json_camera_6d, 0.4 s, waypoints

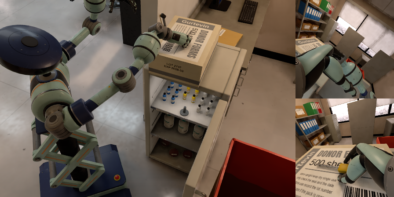R 200 -323 1424, 32 2 95, 90 31 -30, 26, tips 15 18 125, 16 74 125, 6 43 75, -10 41 66. L -121 -432 1235, 24 92 -32, -97 20 -15, 96, tips 15 12 123, 21 -106 124, 4 -106 125, -13 -107 122. Camera 2038, -1 -68 -74
{"right": {"position": [0.200, -0.323, 1.424], "rotation": [0.299, -0.951, -0.083, 0.901, 0.310, -0.305], "gripper": 0.026, "thumb": [0.015, 0.018, 0.125], "index": [0.016, 0.074, 0.125], "middle": [0.006, 0.043, 0.075], "ring": [-0.010, 0.041, 0.066]}, "left": {"position": [-0.121, -0.432, 1.235], "rotation": [0.076, -0.350, -0.934, -0.969, 0.195, -0.152], "gripper": 0.096, "thumb": [0.015, 0.012, 0.123], "index": [0.021, -0.106, 0.124], "middle": [0.004, -0.106, 0.125], "ring": [-0.013, -0.107, 0.122]}}

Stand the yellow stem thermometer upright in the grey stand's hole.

{"right": {"position": [0.200, -0.323, 1.424], "rotation": [0.299, -0.951, -0.083, 0.901, 0.310, -0.305], "gripper": 0.016, "thumb": [0.015, 0.026, 0.125], "index": [0.016, 0.069, 0.125], "middle": [0.006, 0.044, 0.074], "ring": [-0.010, 0.041, 0.066]}, "left": {"position": [-0.121, -0.432, 1.235], "rotation": [0.075, -0.350, -0.934, -0.969, 0.196, -0.151], "gripper": 0.096, "thumb": [0.015, 0.012, 0.123], "index": [0.021, -0.106, 0.124], "middle": [0.004, -0.106, 0.125], "ring": [-0.013, -0.107, 0.122]}}
